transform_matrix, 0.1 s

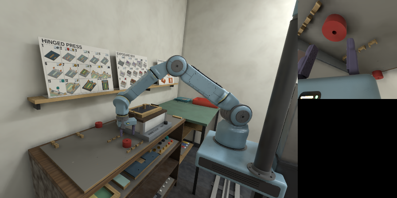R 567 325 890, 0 -1 -100, 51 86 0, 59. Base. Camera 70 826 1254, 54 -82 -21, -83 -56 6
matrix: -0.861 0.509 0.004 0.567 0.509 0.861 -0.006 0.325 -0.007 -0.003 -1.000 0.890; gripper: 0.059
base: 0.000 0.000 0.000

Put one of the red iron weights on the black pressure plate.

matrix: -0.861 0.509 -0.004 0.566 0.509 0.861 -0.002 0.327 0.002 -0.004 -1.000 0.886
